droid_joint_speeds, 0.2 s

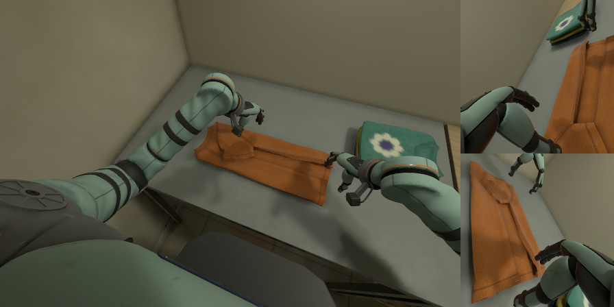R joints 34 48 -44 121 60 -80 54, 429 -127 76, 0 0 -100, 83 55 0, 65, tips 13 3 106, 17 79 106, 4 82 106. L joints 29 26 -19 110 63 -100 37, 492 141 97, 0 1 -100, -86 50 0, 67, tips 13 0 105, 17 -78 105, 3 -80 105. Torso joints 276. Base. Head 22 53. Camera 107 28 589, 48 23 -85, 38 -92 -4

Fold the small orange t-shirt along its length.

[0.01, 0.15, -0.02, 0.01, 0.22, 0.31, -0.60, 0.19, 0.000, 0.016, -0.001, 0.000, -0.019, -0.001, -0.001, -0.022, -0.001, 0.23, -0.14, -0.19, -0.24, 0.09, 0.13, -0.30, 0.22, 0.001, -0.012, 0.001, 0.000, 0.014, 0.001, 0.000, -0.005, -0.001, 0.000, 0.000, 0.000, 0.00, 0.00, 0.00]
